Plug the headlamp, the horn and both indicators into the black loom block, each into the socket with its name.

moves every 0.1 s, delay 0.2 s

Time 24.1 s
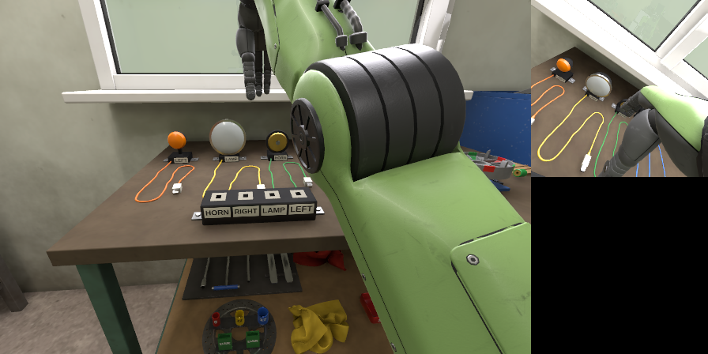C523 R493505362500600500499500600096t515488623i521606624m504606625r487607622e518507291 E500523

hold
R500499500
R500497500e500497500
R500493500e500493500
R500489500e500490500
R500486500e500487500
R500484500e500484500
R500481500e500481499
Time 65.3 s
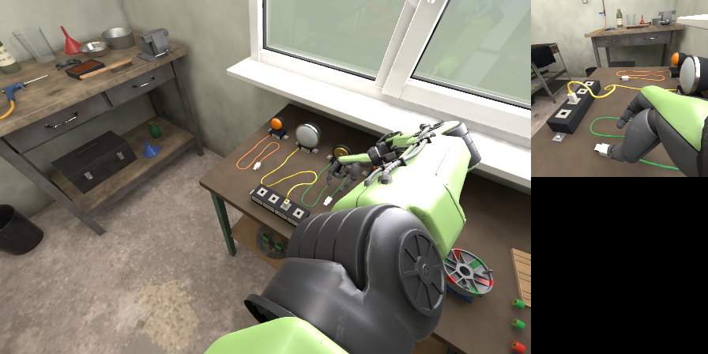C550 R559651368460578452423500564017t515525625i515569625m506543574r490540566e579572325 E446550

R500510501e499513502
hold
hold
hold
hold
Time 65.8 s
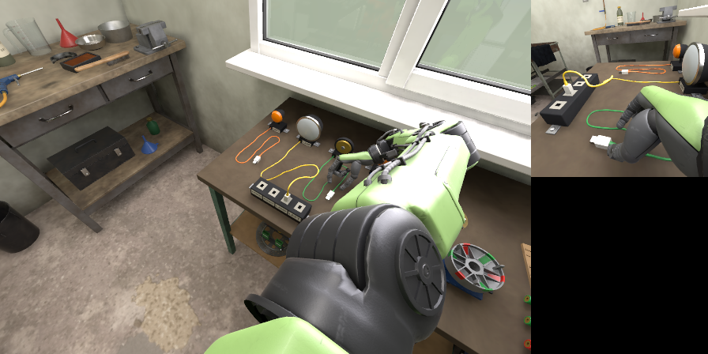C550 R559650369460578452423500564017t515525625i515569625m506543574r490540566e579571325 E446550

hold
R498502497
R496504494499499501500
R494506492
R493507492
R494508493
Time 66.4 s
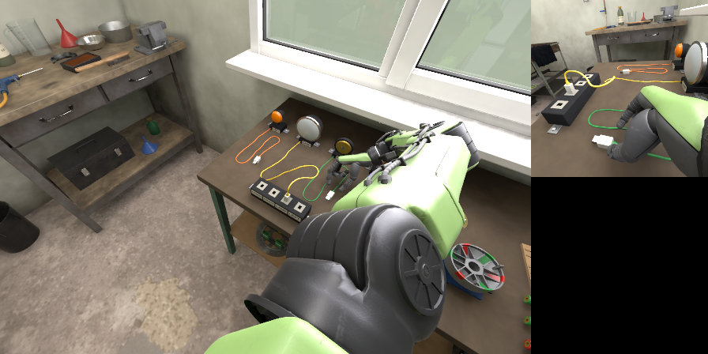C550 R558651367460577451422500563017t515525625i515569625m506543574r490540566e579572325 E446550

R496509495
R498507497501501499500
R499505498
R499503499
hold
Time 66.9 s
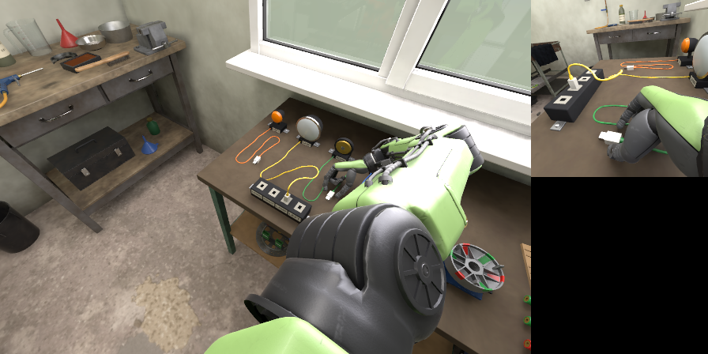C550 R556655364460578451423500563017t515525625i515569625m506543574r490540566e580572323 E446550

Rt500499499
Rt499506499i499497500
Ri499496500
Rt500504500i500496500
Rt500503500i500495500
Rt500503500i500495500
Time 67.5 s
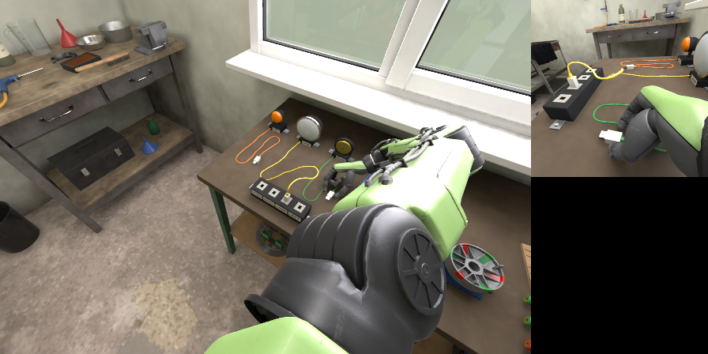C550 R555656364460578451423500563011t515529624i515568625m506543574r490540566e580572324 E446550

Ri500495500
Rt500503500i501494500
Rt500503501i501494500
Rt499500500i500497499
Rt500506498i501492497m500500499r500500499
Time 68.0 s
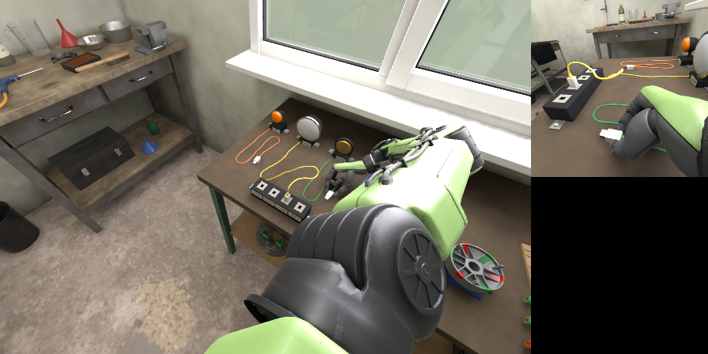C550 R556656364460578451423500564005t515532624i516562626m506543574r490540566e580572323 E446550

Rt501512495i502486494m500500497r500500497
Rt501516494i503483494
Rt501511497i502490497m500500497r500500497
R500498500t500507498i501495498m500500497r500500497
R500495500499499501500i500494498m500500497
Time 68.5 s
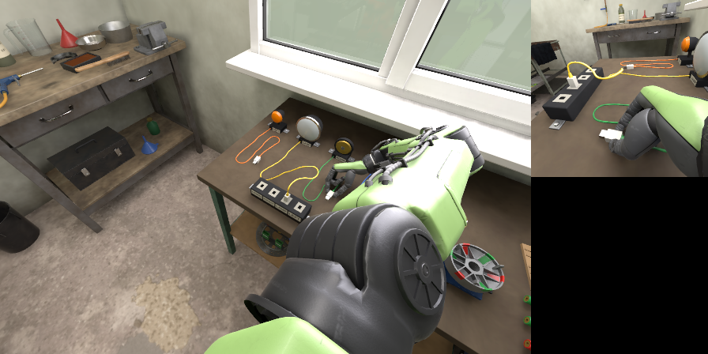C550 R556656364460578451423500564004t516533624i516559625m506544571r490540563e580572323 E446550

R500491500498498501500m500500497r500500497
R500489500498497502500m500500497
R500488500498498502500
R499488500497498502500i501493498m500500497r500501498
R499489500497498502500
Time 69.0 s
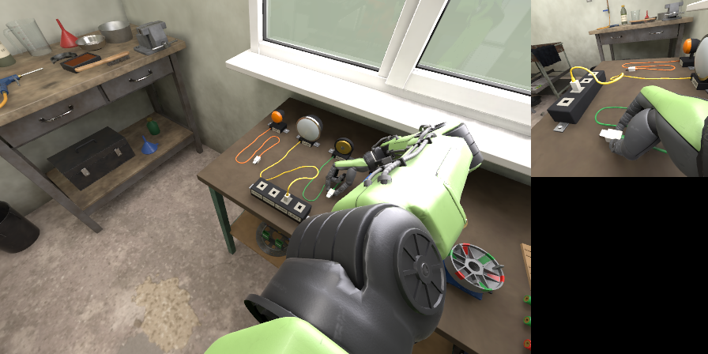C550 R556652364460576448421500561004t515533624i515561625m506544567r490540559e579571325 E446550

R500491500498498502500
R500495500m500501499r500502499
hold
hold
R500499500
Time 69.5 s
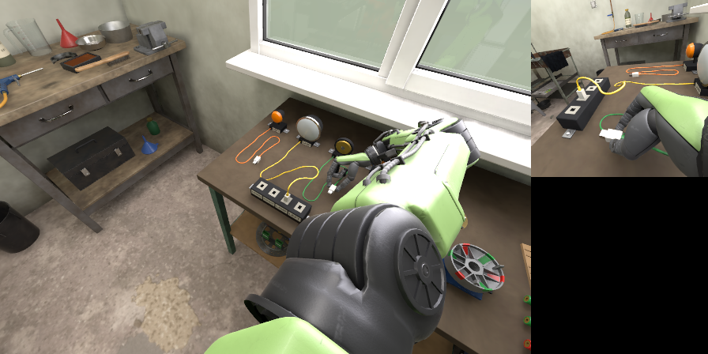C550 R556648364460573445419500559005t515533624i516561625m507545564r490543556e579571326 E446550

R500495500e500495500
R500487500e500487500
R499479499e500480500
R499476499e500477501
R499477499e500477500
R500482499e500480499
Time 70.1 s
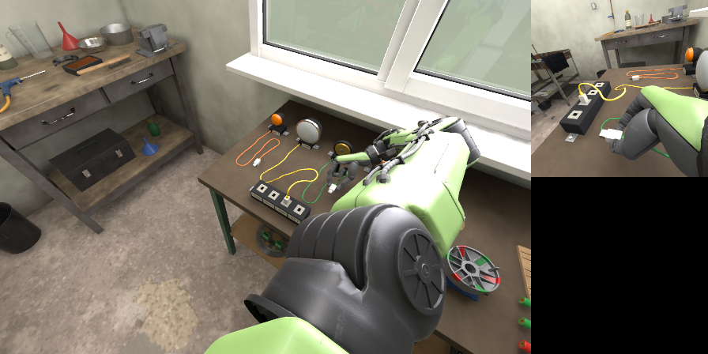C550 R556647364460573444419500559005t515533624i516561625m507545564r490543556e578569326 E446550

R500490499e500489499
hold
hold
hold
hold
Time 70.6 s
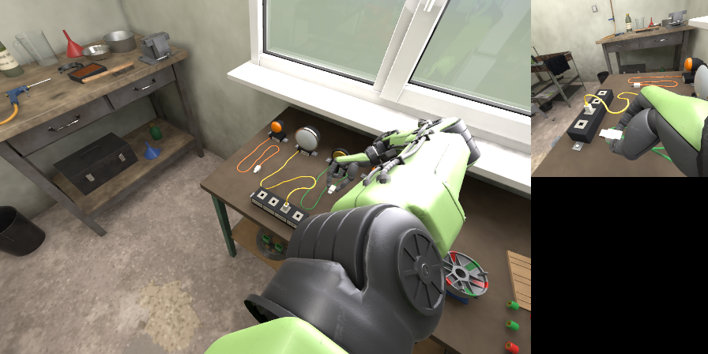C550 R556648364460573444419500559005t515533624i516561625m507545564r490543556e579571326 E446550

hold
hold
R495496502502497501500t502511497i502489497
R489491503505492503500t502515495i503484495
R483486505508488506500t502516495
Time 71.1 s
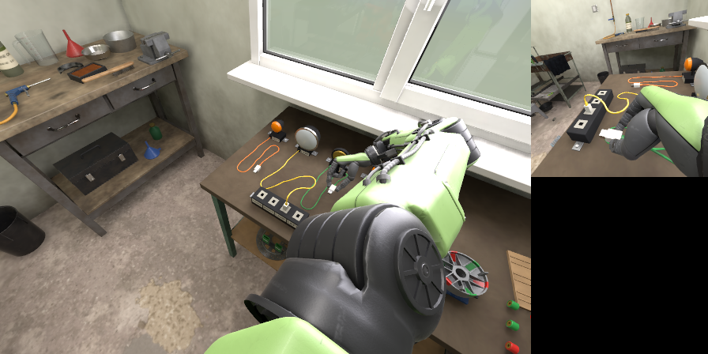C550 R555647365460573445418499557004t515533624i516560625m507545564r490543556e578570326 E446550

R479482505510485508500i502484494m500500499
R475479506513482509500t502516495
R474477506514480510500r500500499
R473476506515480511500
R472478504515481512500
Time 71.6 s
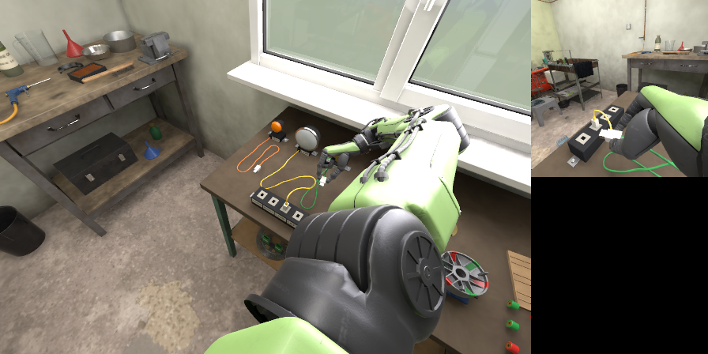C550 R544638368465579449407477528004t516533624i516560625m507545563r490543556e573566332 E446550

R472480503516482512500
R472482503516483512500t502518494i503483494
R471484503517484512500t502517494i503484494
R469487502518485513500t502518493i503482493
R468490501519486513500t502522492i504479491
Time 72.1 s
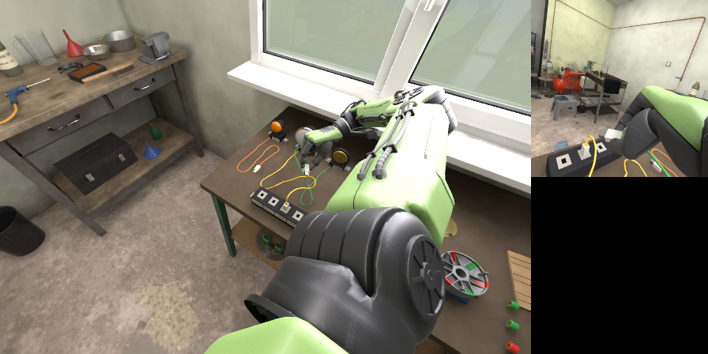C550 R528628371462584462412454486004t516533624i516560625m507545563r490543555e568560337 E446550

R468493500520487513500t502525490i504475489
R469497499521488513500t503528488i504472487
R470501498521490513500t505531486i502469484
R472507497522492513500t508534483i504466481
R475513495523493512500
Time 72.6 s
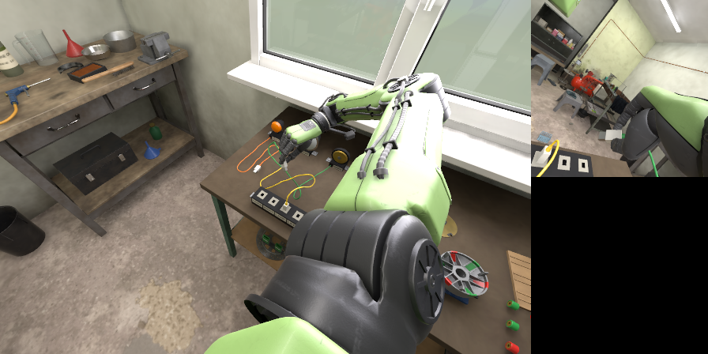C550 R511625371448584483432448448003t513534624i517559625m507545563r490543555e565557339 E446550

R480520494524494511500i507467482
R484526492525496510500
R489533490526498509500
R493535489526499507500
R497533490523500504500
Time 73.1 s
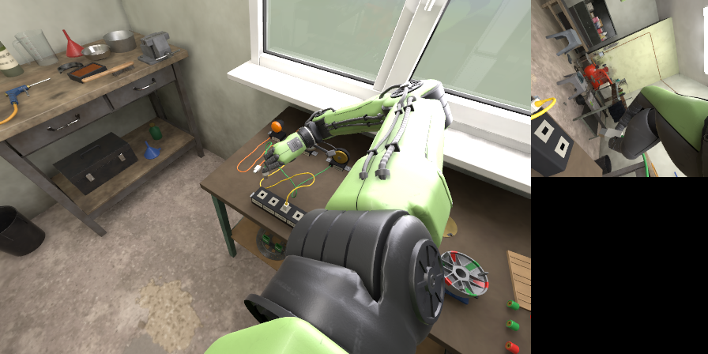C550 R500637369433572514447466422002t518534624i516559625m507545563r490543555e568561336 E446550

R498528491519501502500t502534483
R499521492515501500500
R499514495510500500500
R500507497505500500500t501531485i506469484
R500502499t500523491i504476490m500501499r500501499
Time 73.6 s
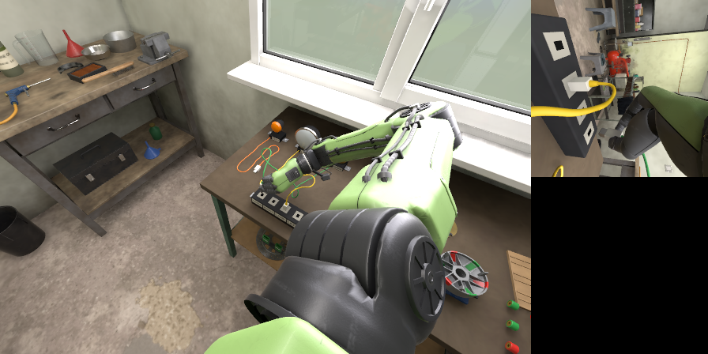C550 R498650365430561537448491415002t518534624i516560625m507545563r490543555e573567332 E446550

Rt500515495i503484494
Rt500515495
Rt502515495r500500501
Rm500499501
hold
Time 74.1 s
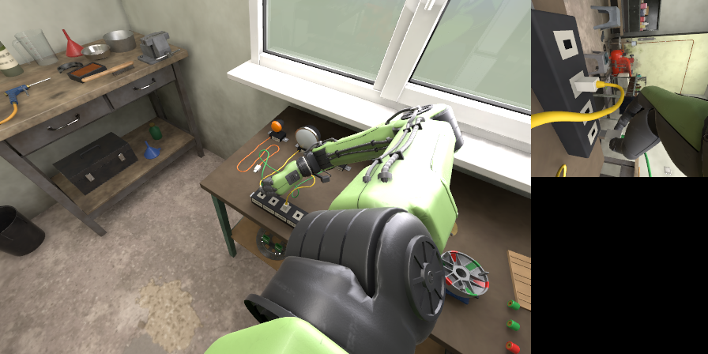C550 R498650365430561537448492415004t515534624i516560625m507546562r490544555e573567331 E446550

hold
R499503499502502501500
R499506497503504502500
R499505497502504501500
R499504499502502500500
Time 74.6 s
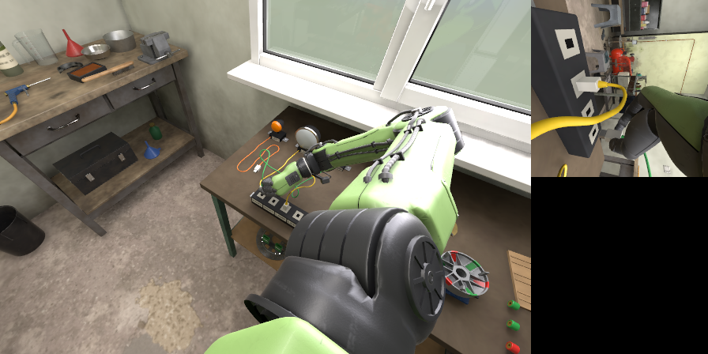C550 R498652364430559540446493416004t516533624i516560625m507545563r490544556e575569330 E446550

R499504500502502499500
R499504500
R501504500501502499500
R502504501501502499500
R502503501501502499500
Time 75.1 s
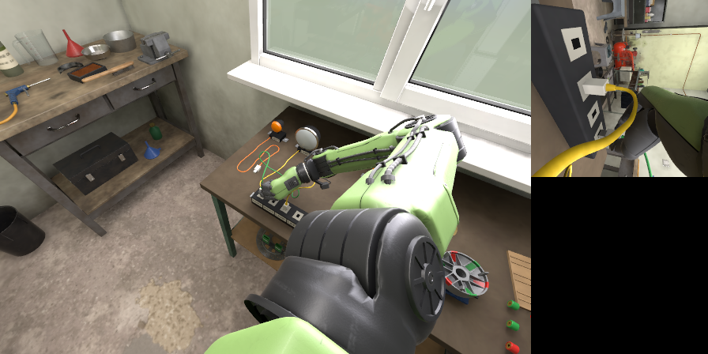C550 R498654364432558545442496418004t516533624i516560625m507545563r490544556e576571328 E446550

R502504502501502499500
R501505501501502499500t503520493i503480493
R500505501501502499500t503523491i504477491
Rt504526489i505473488
Rt505529487i506469485
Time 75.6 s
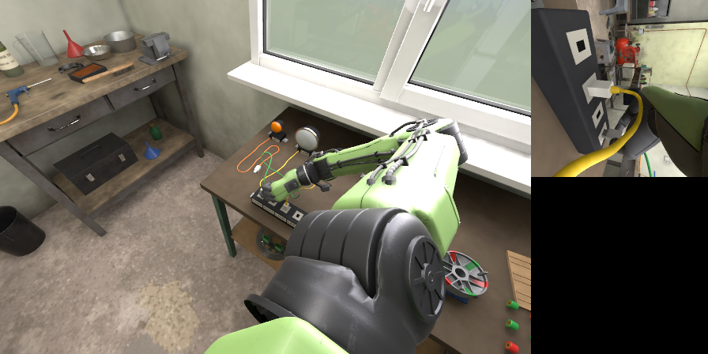C550 R499655365434558548440498420003t515535624i516561626m507545563r490544556e576572328 E446550

Rt505532484i506466482
Rt506533483i508465481
Rt504526489i505473488
R500501500t501509497i501490497
R500501500500500500500t500499500i500501500
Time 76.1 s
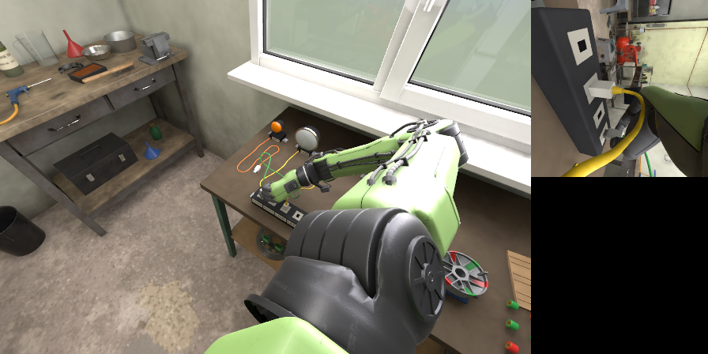C550 R499656365435558548440498420002t515535623i515561626m507545563r490544556e576572328 E446550

R499500500t500498500i500502500
R499499499499499500500t501497500i500503500
R498495499498497501500t501496500i500503500
R498491500498496502500t500495500i499504499m500499505r500498504
R499489502498496502500i500502500m500499504r500497506
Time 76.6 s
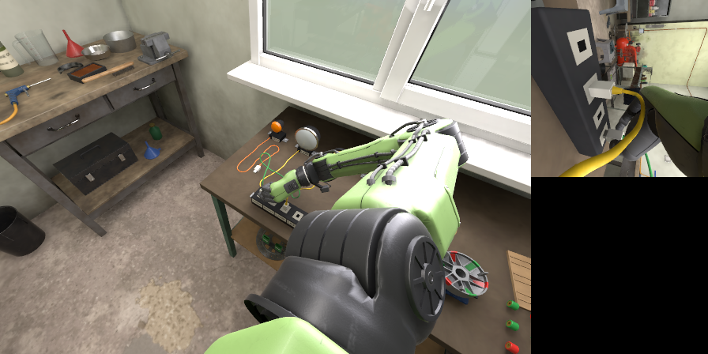C550 R498655364433559546441496419009t515531624i515564626m507545563r490544556e576572328 E446550

R500489502498496502500t500504501i501495500m500499510r500497509
R500493501t500504501i500495500
Rt500504501i500494500r500500504
Rt500505500i500495500
Rt500506500i501495500
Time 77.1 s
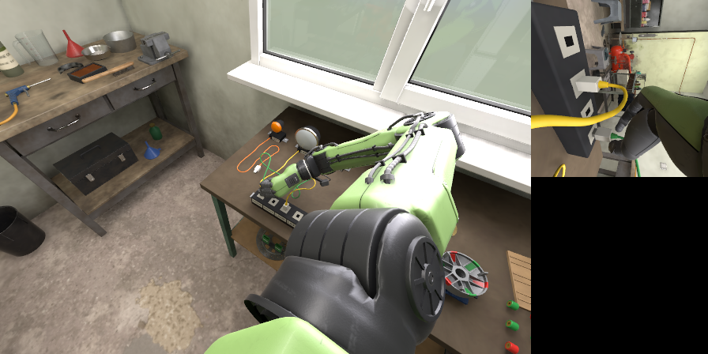C550 R498651365429558541446493416006t515532625i515562626m507543574r490540565e575570330 E446550

Rt500506500i501494500
Rt500506500i501494500
Rt500503500
Rt501506498i501495498
R500501500t501514496i502487496m500500497r500500497
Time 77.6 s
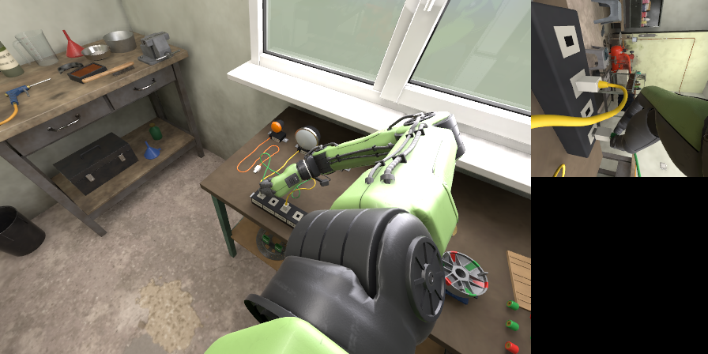C550 R498651365429558541446493416000t515537626i516556627m507543574r490540566e575570330 E446550

Rt502518494i503483494
R500502500500501499500m500500497r500500497
R500503501t502518494i502482493m500500497r500500497
R501505501501502499500m500500497
R501506502502502499500m500500497r500500497
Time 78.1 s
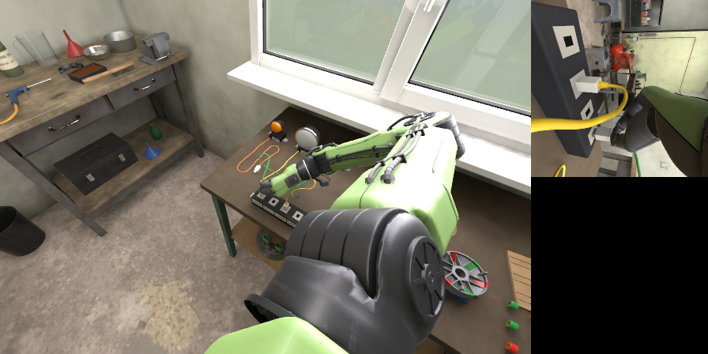C550 R498651365430558541445493417000t514539625i517555627m507543570r490540562e575570330 E446550

R502506502501503498500m500500497r500501497
R503507503501503498500
R504508504501503498500i504480493m500500497r500501497
R505508504
R505508504501502498500
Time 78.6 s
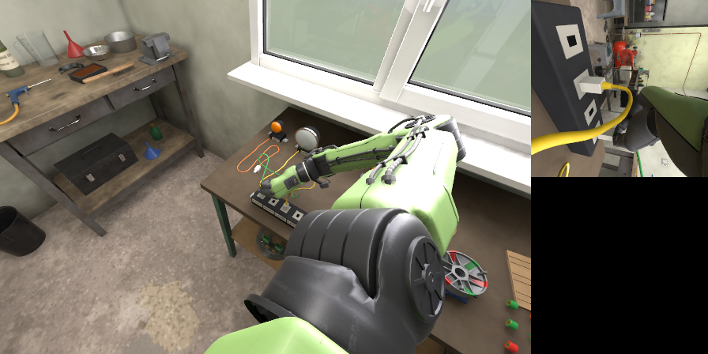C550 R498653366432558545442496418000t512542624i516558627m507543565r490542558e575571330 E446550

Rm500501498r500501499
hold
hold
R505507503500501498500m500501500
R503505501499500499500t501512495i498481493m500500501r500500501
R502502499498498499500t501499498i497493496m500499505r500499505
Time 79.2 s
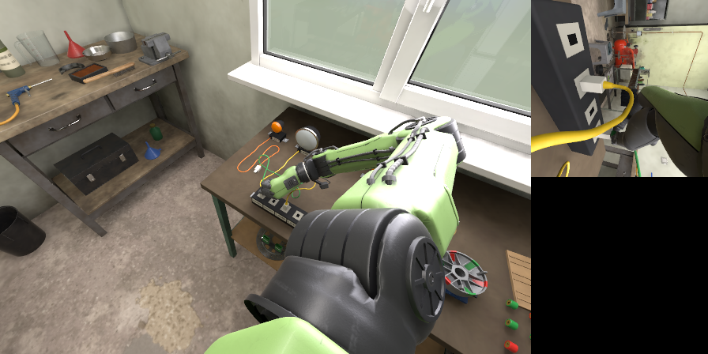C550 R498653366432557546442496419000t515542625i521558628m507545563r490543556e576572330 E446550

R502499498498497500500t501487499i497507498m500499506r500498508
R502495498498496501500t502485500i499512499m500499508r500500507
R505491496496495502500t501486500i498514499r500499505
R508487495492493502500t500493501i499507500m499500505r500499503
R510481496487492501500t500498500i499502500
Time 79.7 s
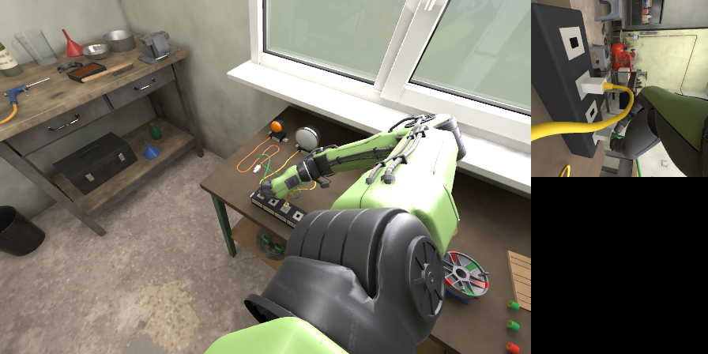C550 R498652364429558540446492416011t515528624i516565626m507543571r490542564e575570329 E446550

R511475498481492500500
R510471503477495497500i500499500
R508469508474499493500
R508473511474503489500
R510480512475507486500
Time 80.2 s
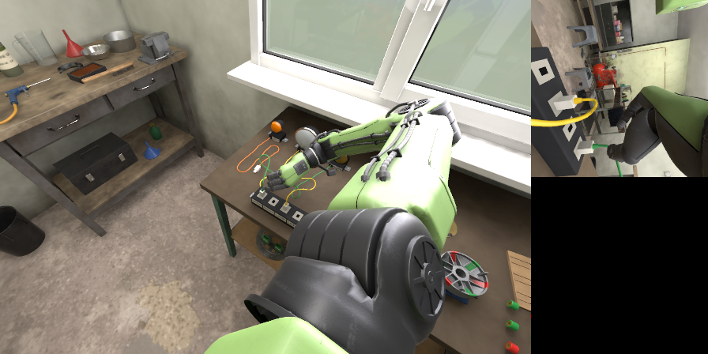C550 R504640363427568512455465418017t515525624i515570625m506543574r490540566e570563335 E446550

R513487512477509485500
R515492512479511484500
R517497512480513484500
R519501512481515484500
R520503512482516484500
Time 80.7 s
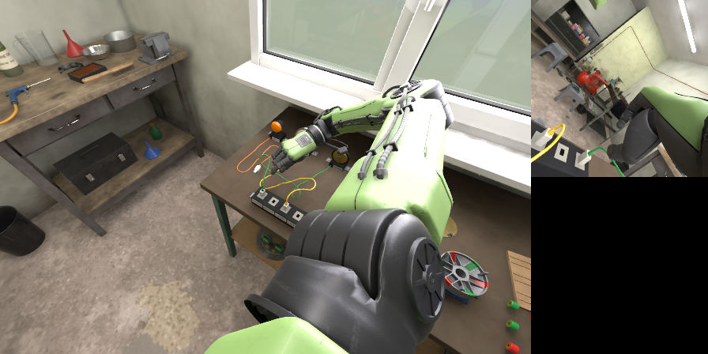C550 R511632369448585488432450446017t515524624i515570625m506543574r490540566e567559338 E446550

R520504512482517484500
R519503511482518485500
R518502510482518486500
R517500511482518486500
R516499511483519487500
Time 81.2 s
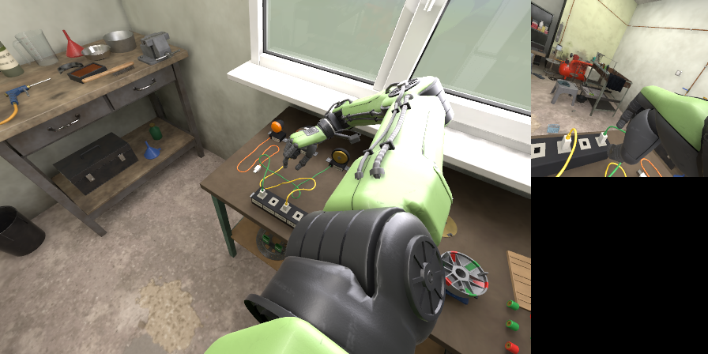C550 R523633374467590471408463488017t515524624i515570625m506543574r490540566e567559338 E446550

R516498511482519488500
R515497510482519488500
R512496509485517490500
R509496508488515492500
R507497506491512494500
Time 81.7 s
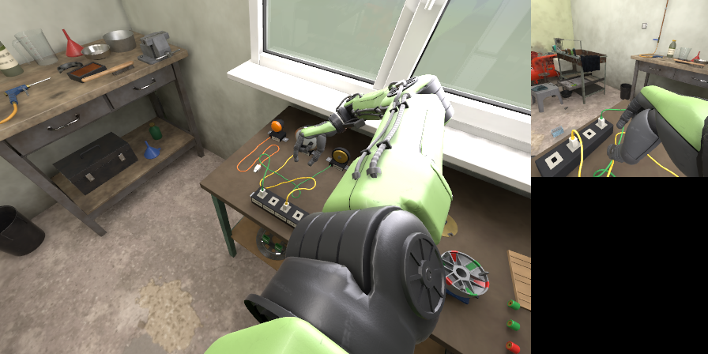C550 R532631379474583451405488530017t515524624i515570625m506543574r490540566e566558338 E446550

R505498504494508496500
R502499502497504498500
hold
hold
hold
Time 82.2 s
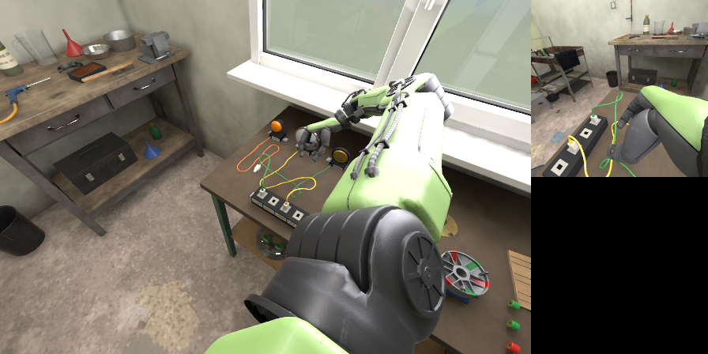C550 R534630382472579445411500545017t515524624i515570625m506543574r490540566e566557338 E446550

hold
hold
R500500499
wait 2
B503500500
B513500500
B528500500
B542500500
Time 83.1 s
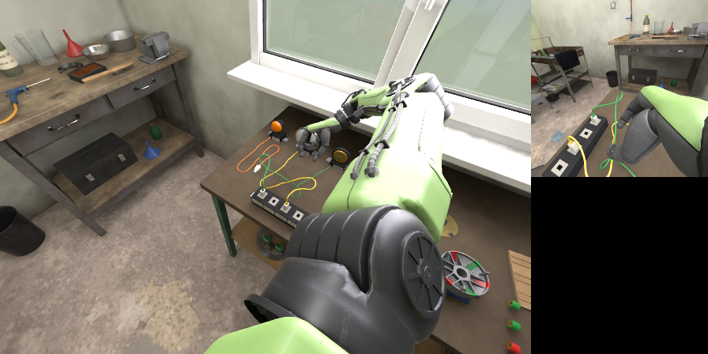C550 R534630382472579445411500545017t515524624i515570625m506543574r490540566e565558339 E445550

B551500500
B557500500
B559500500
R500499499 B558500500
B552500500
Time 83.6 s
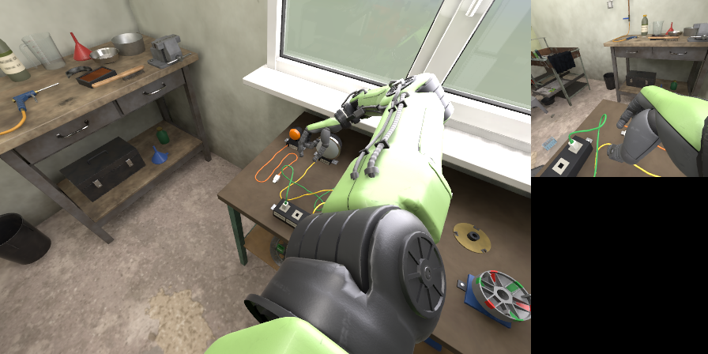C550 R534630382472579445411500545017t515524624i515570625m506543574r490540566e566558338 E446550

B543500500
B531500500
B517500500
hold
hold
